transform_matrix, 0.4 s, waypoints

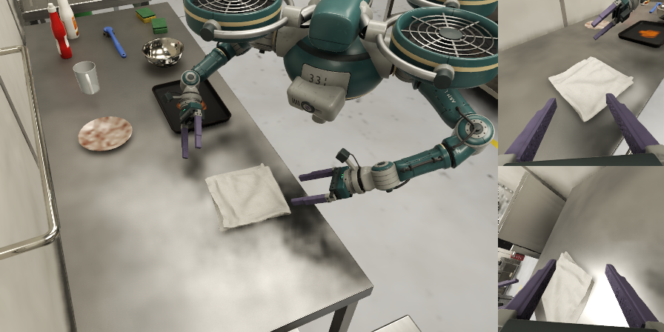R 248 -343 95, 81 38 -45, -14 -61 -78, 80. L 303 8 115, 5 -86 -51, -100 -6 0, 80. Camera 1094 150 977, -67 -24 -70, -35 93 1
right matrix: 0.569 -0.144 0.810 0.248 -0.697 -0.608 0.381 -0.343 0.437 -0.781 -0.446 0.095; gripper: 0.080
left matrix: 0.032 -0.998 0.046 0.303 -0.506 -0.056 -0.861 0.008 0.862 0.004 -0.507 0.115; gripper: 0.080

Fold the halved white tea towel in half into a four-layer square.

right matrix: 0.562 -0.164 0.811 0.246 -0.720 -0.580 0.381 -0.347 0.408 -0.798 -0.444 0.095
left matrix: 0.034 -0.998 0.060 0.309 -0.504 -0.069 -0.861 0.012 0.863 -0.001 -0.505 0.117
